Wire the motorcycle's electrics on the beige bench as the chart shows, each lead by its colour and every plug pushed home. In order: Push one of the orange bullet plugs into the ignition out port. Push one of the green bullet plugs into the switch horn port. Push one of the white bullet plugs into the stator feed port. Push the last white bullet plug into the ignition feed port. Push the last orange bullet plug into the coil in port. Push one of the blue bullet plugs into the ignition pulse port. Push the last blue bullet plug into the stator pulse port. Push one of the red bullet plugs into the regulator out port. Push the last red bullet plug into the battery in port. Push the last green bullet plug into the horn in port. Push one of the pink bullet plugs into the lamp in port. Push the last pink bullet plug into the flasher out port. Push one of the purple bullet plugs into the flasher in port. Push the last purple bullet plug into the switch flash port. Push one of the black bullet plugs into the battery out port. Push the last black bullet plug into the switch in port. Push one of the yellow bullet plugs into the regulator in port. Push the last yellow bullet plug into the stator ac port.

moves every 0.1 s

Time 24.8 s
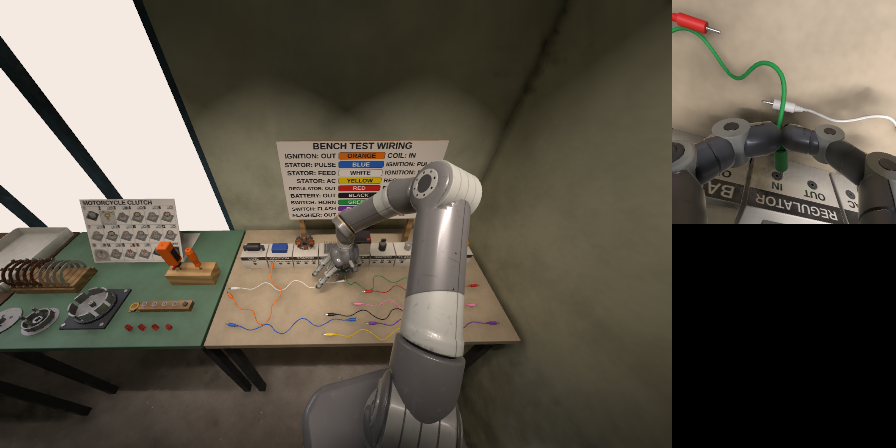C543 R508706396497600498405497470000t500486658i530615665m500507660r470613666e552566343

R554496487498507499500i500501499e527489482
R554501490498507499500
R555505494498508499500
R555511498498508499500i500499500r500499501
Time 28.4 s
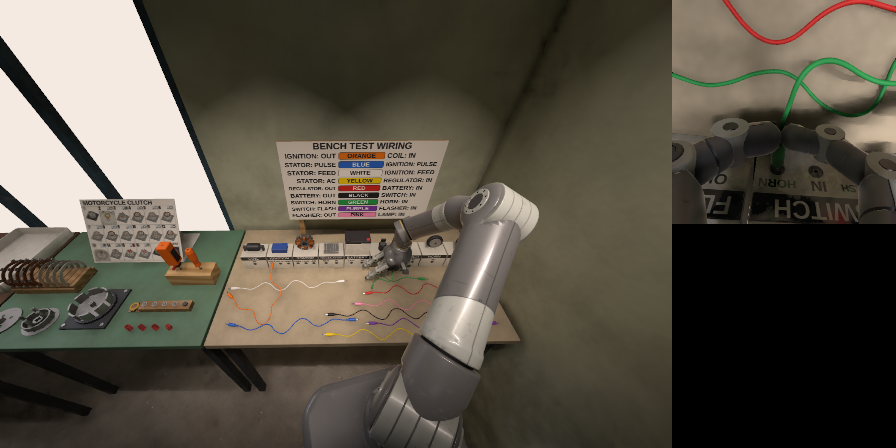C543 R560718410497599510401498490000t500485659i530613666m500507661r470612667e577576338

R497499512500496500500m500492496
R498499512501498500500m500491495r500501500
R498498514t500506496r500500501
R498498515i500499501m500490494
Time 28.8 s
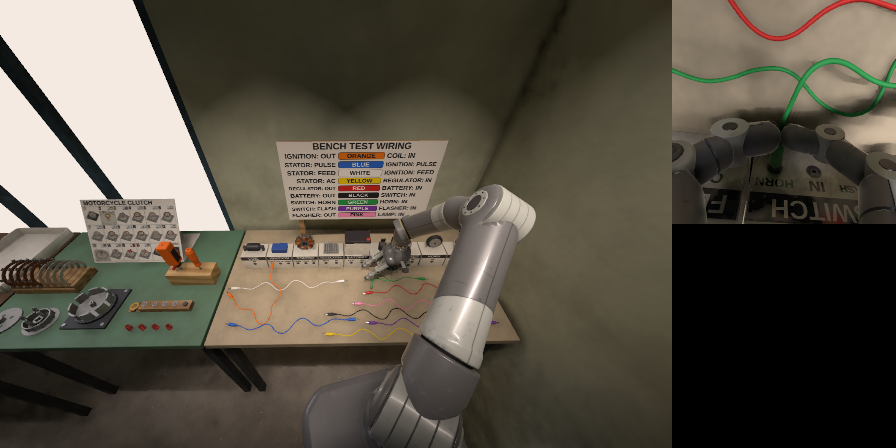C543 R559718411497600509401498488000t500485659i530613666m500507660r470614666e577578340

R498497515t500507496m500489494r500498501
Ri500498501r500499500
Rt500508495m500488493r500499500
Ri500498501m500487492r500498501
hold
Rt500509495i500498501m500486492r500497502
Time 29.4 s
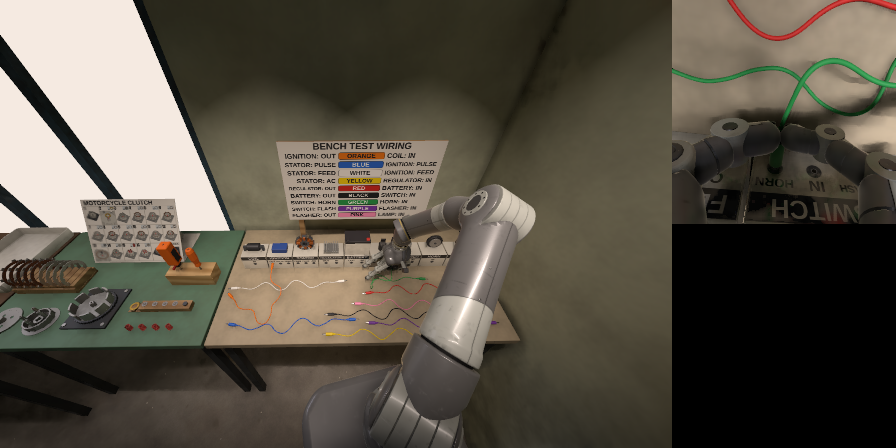C543 R559718411497600509401498488000t500485659i530609668m500507660r470610668e577578340

R499497515t500510494i500497502m500485491
hold
R499497515t500511494i500498502m500484490r500497502
R500497515
Rt500512493i500497502m500482489r500497502
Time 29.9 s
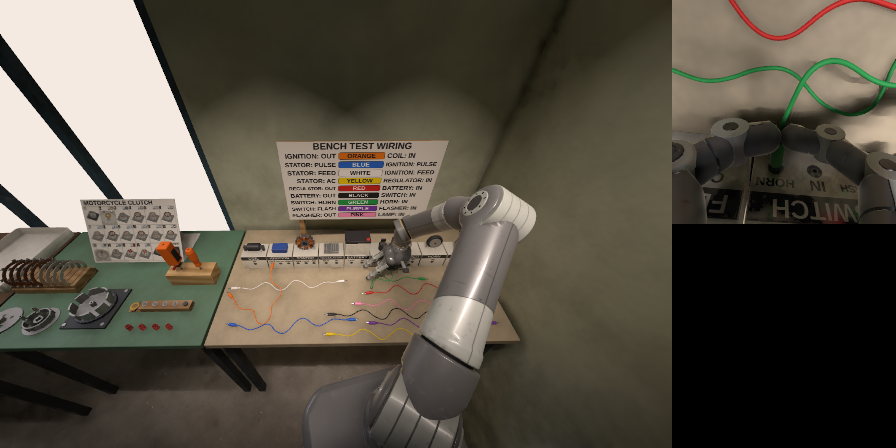C543 R560718411497600509401498488000t500485659i530607670m500508660r470607670e577578340

Ri500498501m500481488r500497502
hold
R500497514t500513492i500498501m500480487r500497501
R500497508
R500497503t500513491i500497502m500479486r500497501
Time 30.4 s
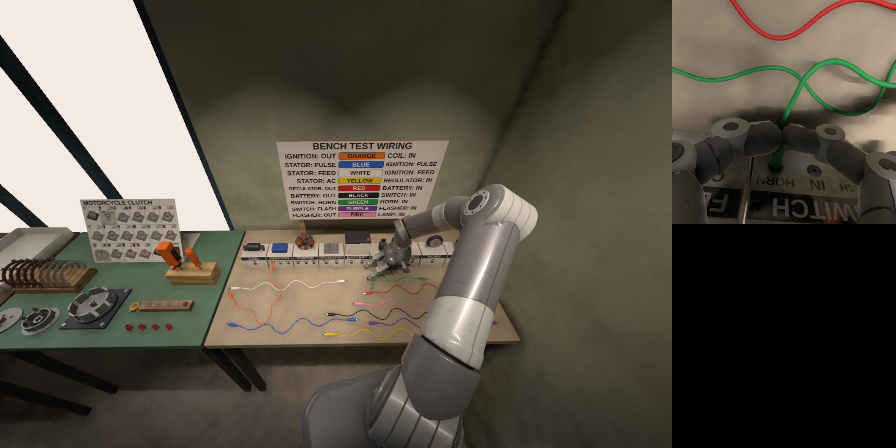C543 R560718411497600509401498488000t500486659i530605672m500508661r470603672e577577339

R500497502t500514491i500497502m500478485r500498501
R500498504
R500498509t500515490m500477484r500498502
R500498514
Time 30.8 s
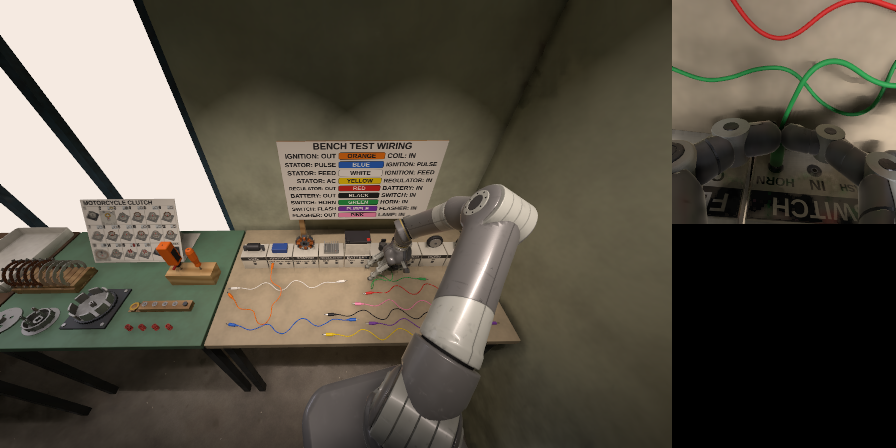C543 R560718410497600509401498488000t500486659i530602673m500507661r470601673e577577339

R500497514t500516489i500499500m500476482r500497502
hold
Ri500498501m500474481r500497501
R499497513i500496502r500497501
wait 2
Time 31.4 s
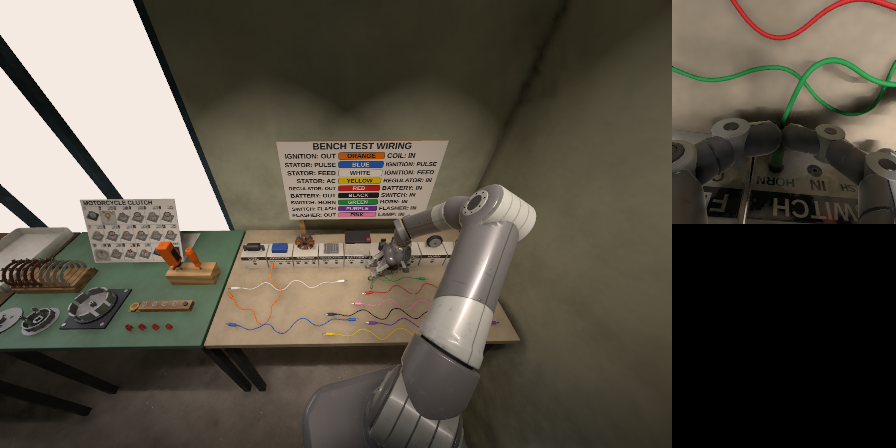C543 R560718411497600509401498488000t500486659i530598675m500508661r470596676e577578339

R499497508i500497501r500499501
R500497504
R500497503
R500497505
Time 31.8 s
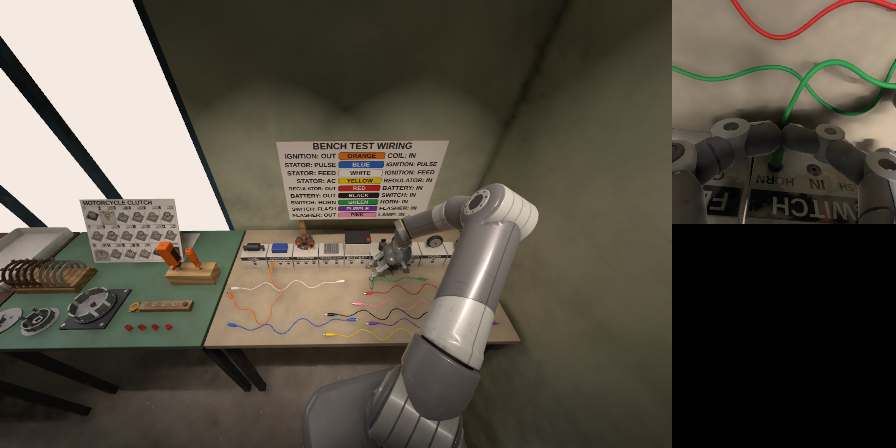C543 R560718410497599510401498488000t500486659i530595676m500507661r470596676e577577338

R500498509
R500498514
R500497515
R500497515
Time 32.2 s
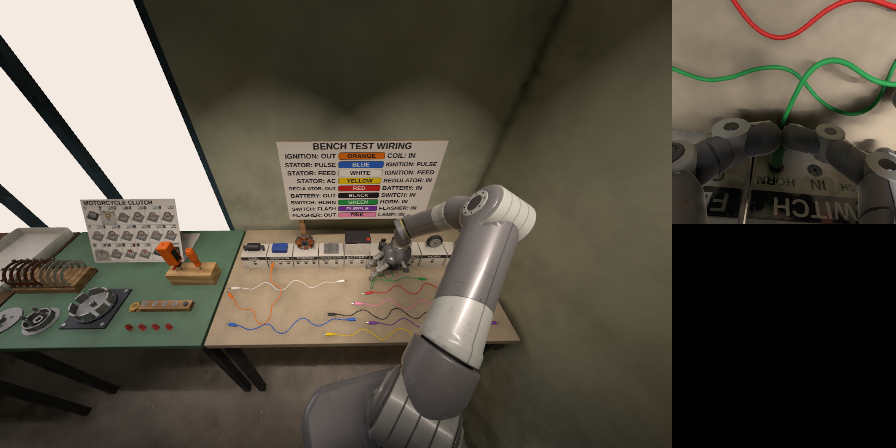C543 R560718411497600508401498488000t500486659i530595676m500508661r470595676e577578340

hold
hold
R500497507502501499500
R500498499502503499500
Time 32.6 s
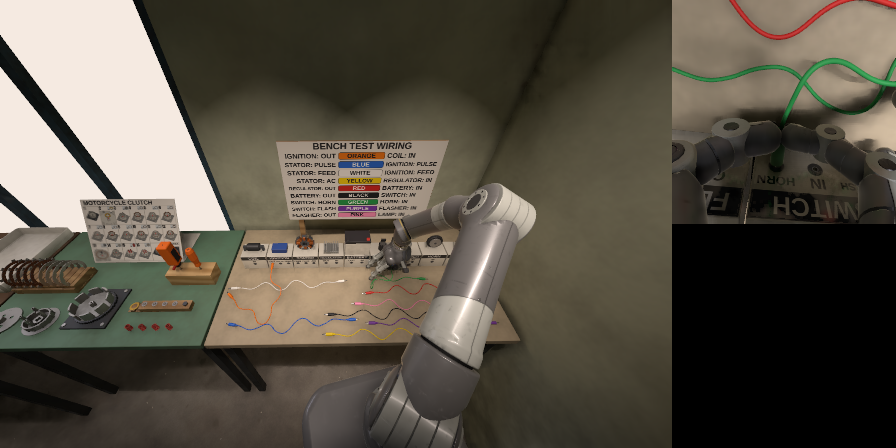C543 R560718410497600510401498489000t500486659i530595676m500507661r470595676e576577339

R501499490501505500500
R503499481500506500500
R505499479500506500500
R505498485501505500500t500517489m500474481r500499500
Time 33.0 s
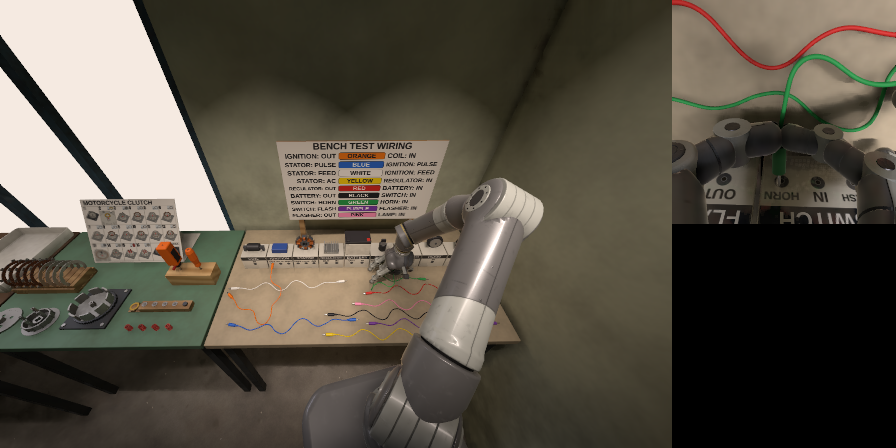C543 R561717404498599511400498498000t500487658i530595676m500506661r470595676e575572336

R503499493500502500500
hold
R499500499
hold
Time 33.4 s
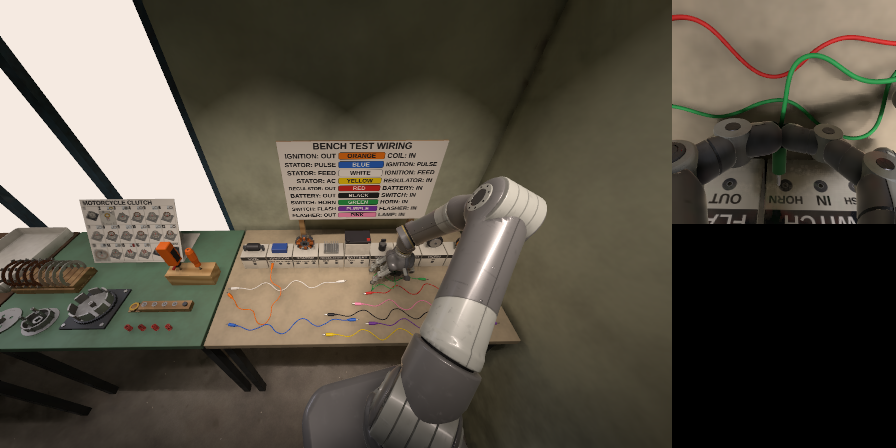C543 R561717402498599511400498499000t500487659i530595676m500506661r470594677e575571335

hold
R498503500493499509500
R496505500486499518500
R498504503487499519500
